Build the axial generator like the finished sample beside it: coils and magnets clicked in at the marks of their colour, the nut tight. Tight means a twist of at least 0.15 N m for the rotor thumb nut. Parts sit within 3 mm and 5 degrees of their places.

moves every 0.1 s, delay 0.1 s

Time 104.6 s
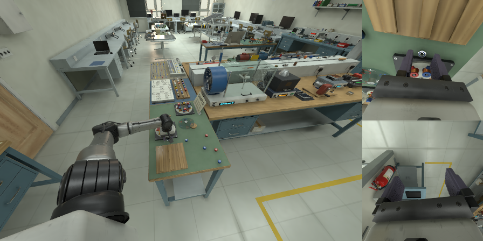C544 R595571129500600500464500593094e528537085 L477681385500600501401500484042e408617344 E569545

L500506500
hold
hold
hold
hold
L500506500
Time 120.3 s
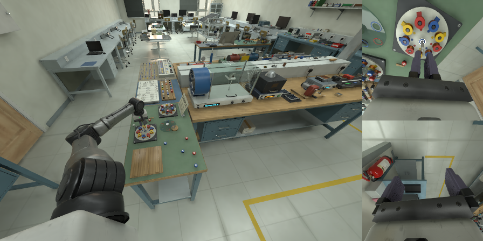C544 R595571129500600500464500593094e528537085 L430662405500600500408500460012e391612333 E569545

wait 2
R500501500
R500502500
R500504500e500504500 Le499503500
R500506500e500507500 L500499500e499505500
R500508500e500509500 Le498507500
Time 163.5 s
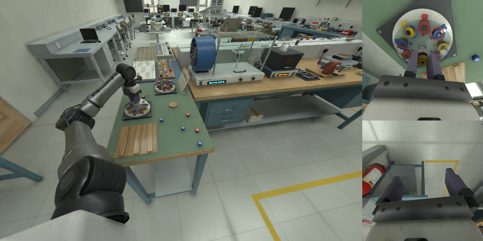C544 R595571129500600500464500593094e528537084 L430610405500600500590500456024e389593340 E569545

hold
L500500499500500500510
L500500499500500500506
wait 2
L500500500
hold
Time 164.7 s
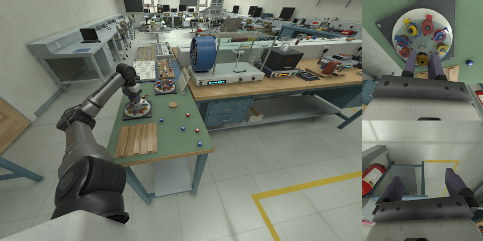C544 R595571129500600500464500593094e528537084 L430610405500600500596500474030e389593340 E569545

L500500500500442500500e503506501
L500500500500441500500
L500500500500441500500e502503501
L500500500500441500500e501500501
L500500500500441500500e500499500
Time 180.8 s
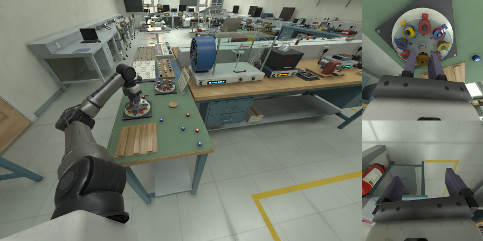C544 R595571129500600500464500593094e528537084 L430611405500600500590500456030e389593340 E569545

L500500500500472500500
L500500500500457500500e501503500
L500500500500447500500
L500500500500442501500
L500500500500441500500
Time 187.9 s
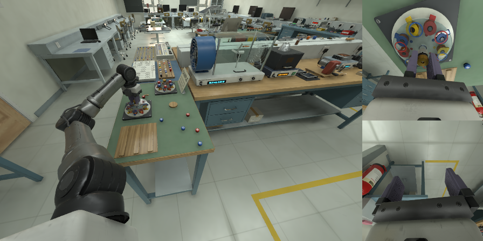C545 R595571129500600500464500593094e528537085 L430611405500600500595500469023e389593340 E569545

hold
hold
L500500501500500500510
L500500501500500500507
hold
hold
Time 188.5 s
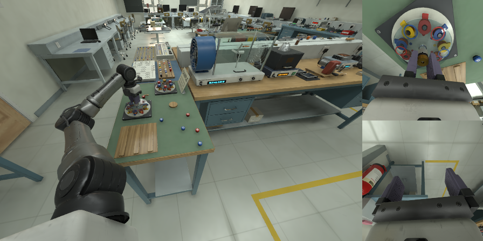C545 R595571129500600500464500593094e528537085 L430611405500600500590500456024e389592340 E569545

L500500500500499500500
L500500499500492500500
L500500499500480500500
L500500500500465500500
L500500500500452500500
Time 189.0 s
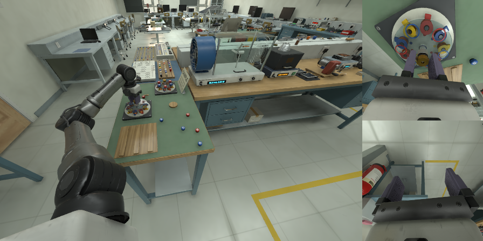C544 R595571129500600500464500593094e528537084 L430611405500600500594500467030e389593340 E569545

L500500500500445500500
L500500500500443500500e503506501
L500500500500442500500
L500500500500442500500
L500500500500442500500e502503501
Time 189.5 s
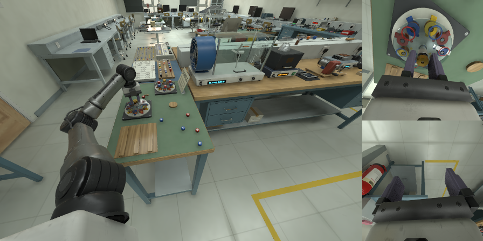C544 R595571129500600500464500593094e528537085 L430611405500600500583500556030e391596341 E569545

L500500500500443500500e500500500
L500500500500443501500e499498500
L500500500500442500500e500500500
L500500500500442500500e500500500
L500500500500442500500e500500500
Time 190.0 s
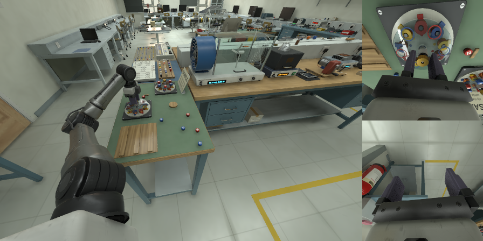C544 R595571129500600500464500593094e528537085 L430611405500600500496500600030e391597341 E569545

L500500500500447500500e500500500
L500500500500455500500
L500500500500470500500e500499500
L500500500500486500500
hold
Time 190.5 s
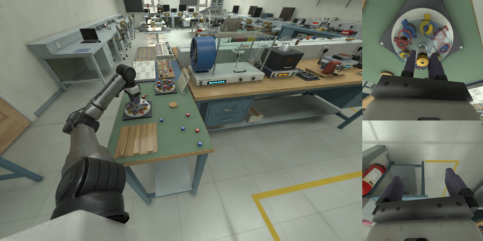C544 R595571129500600500464500593094e528537084 L430611405500600500424500565030e391598341 E569545

hold
L500500500500500500486
hold
hold
hold
hold
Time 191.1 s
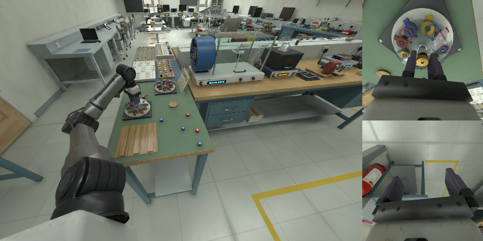C544 R595571129500600500464500593094e528537084 L430611405500600500422500562025e391597341 E569545

hold
hold
L500500501500508500492
L500500501500520500500
L500500501500535500500
L500500501500548500500
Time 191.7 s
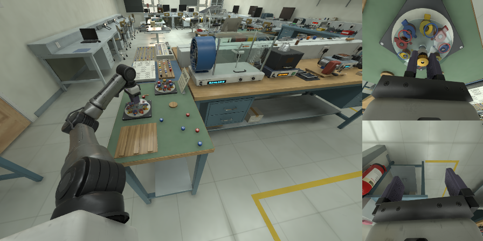C545 R595571129500600500464500593094e528537085 L430611405500600500430500571023e391597341 E569545

L500500501500556500500
L500500500500558500500e495490499
L500500500500558500500e497495499
L500500500500558500500e501501501
L500500500500558500500
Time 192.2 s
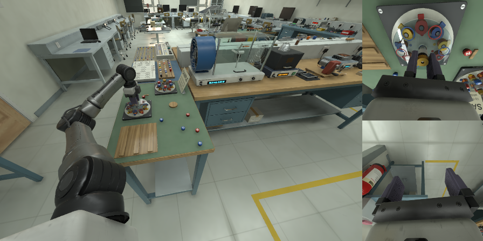C544 R595571129500600500464500593094e528537084 L430611405500600500515500599023e389594340 E569545

L500500500500558500500
L500500500500554500500
L500500500500546500500e502503501
L500500500500532500500
L500500500500516500500
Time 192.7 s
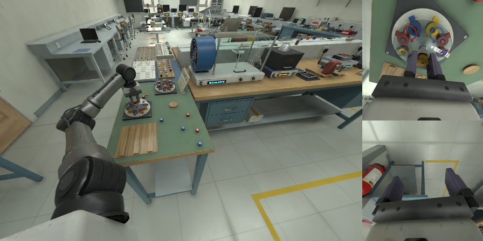C544 R595571129500600500464500593094e528537084 L430611405500600500588500547024e389594340 E569545

hold
hold
L500500500500500500510
L500500500500500500507
hold
hold
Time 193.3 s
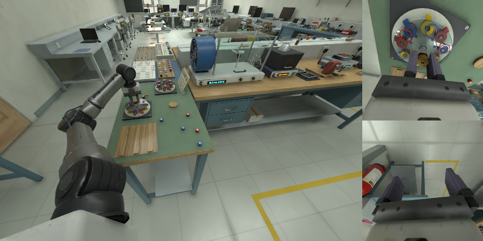C544 R595571129500600500464500593094e528537085 L430611405500600500594500534025e390595340 E569545

hold
hold
hold
hold
L500500500500500500485
hold
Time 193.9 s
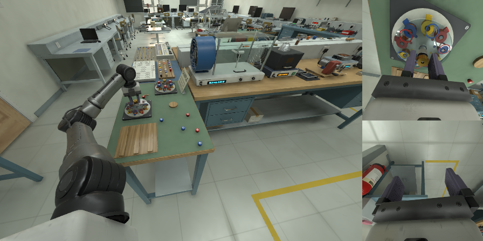C544 R595571129500600500464500593094e528537084 L430611405500600500594500534026e390595340 E569545

hold
hold
L500500500500502500500
L500500500500511500500
L500500500500521500500
L500500500500533500500
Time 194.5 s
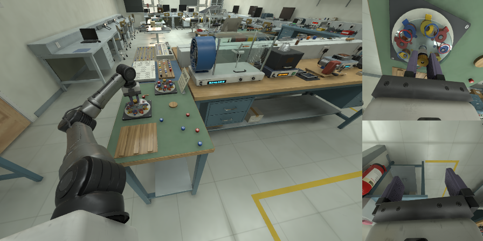C544 R595571129500600500464500593094e528537084 L430611405500600500596500530024e390594340 E569545

L500500500500540500500
L500500500500539500500
L500500500500532500500
L500500500500519500500
hold
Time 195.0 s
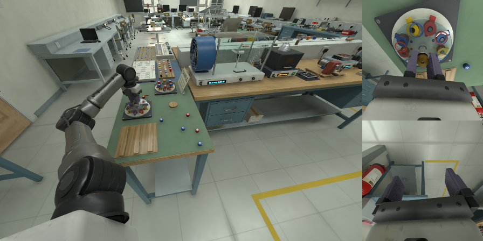C544 R595571129500600500464500593094e528537084 L430611405500600500596500472024e389593340 E569545

hold
L500500500500500500510
L500500500500500500507
hold
hold
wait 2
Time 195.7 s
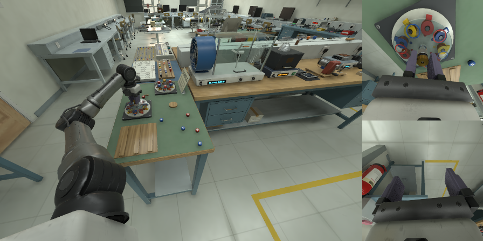C544 R595571129500600500464500593094e528537084 L430611405500600500594500466031e389593340 E569545

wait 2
L500492500500500500510
L502484498
L515484491500498500500
L530491482500496500500
L545500472500493500500
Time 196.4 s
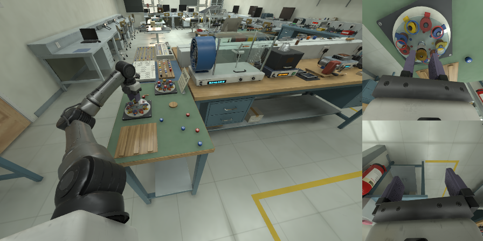C544 R595571129500600500464500593094e528537084 L432607404500600500594500467037e390592341 E569545

L552507467500491500500e507501506
L555511465500489500500e509498508
L554513466499489500500e512496511
L549516469499490500500e514502511
L542519474500492499500e515507510
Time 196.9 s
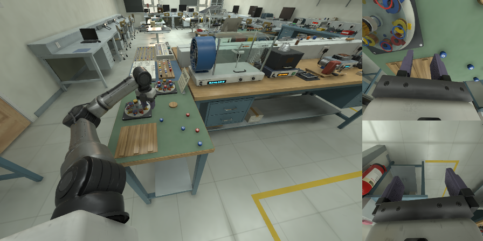C544 R595571129500600500464500593094e528537085 L457610388500600500598500482041e394592345 E569545

L531521480500494499500
L521522487
L510518494
L504513498
L501507500
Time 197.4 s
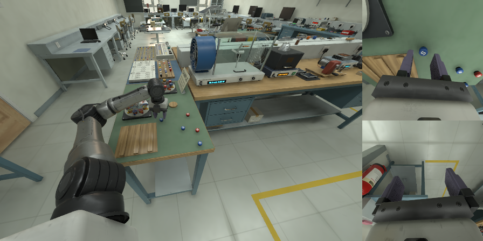C544 R595571129500600500464500593094e528537085 L471619379500600500600500491041e399594348 E569545

L500503500
L500501500
hold
hold
L500505501
L500511501
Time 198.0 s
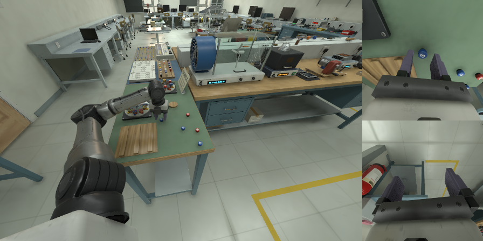C544 R595571129500600500464500593094e528537085 L472621379500600500600500491041e398594348 E569545

L500513501
L500510500500499500500e500506498
L500506500
hold
hold
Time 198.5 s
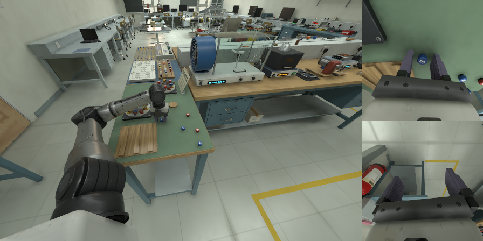C544 R595571129500600500464500593094e528537085 L472626380500600500600500491041e398596347 E569545

hold
L500500500500500500460
L500500500
hold
hold
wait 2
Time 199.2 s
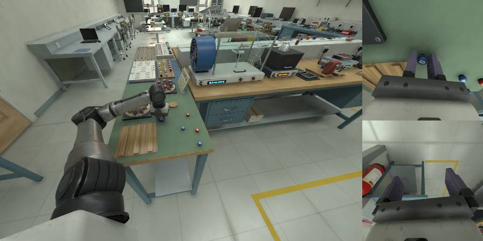C544 R595571129500600500464500593094e528537084 L472626380500600500600500492022e398596347 E569545

hold
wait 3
L500492500
L498482501
L492468506
L482460514
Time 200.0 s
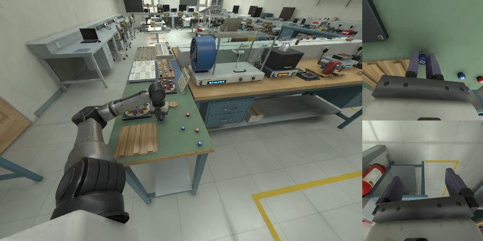C544 R595571129500600500464500593094e528537085 L471623380500600500600500492020e398596347 E569545

L467466525
L455479533
L451492534
L455499531e489501491
L464505526
